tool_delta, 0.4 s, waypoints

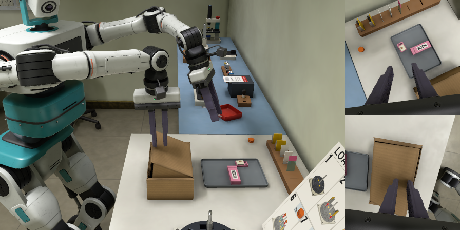R -36 535 911, 4 100 1, -100 4 -2, 20. L 145 501 1029, 34 93 -13, -29 -3 -96, 44. Base. Camera 680, 0 44 90, 100 0 0

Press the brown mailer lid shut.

R501505540499501501499 L510398481511505523500 B500500500
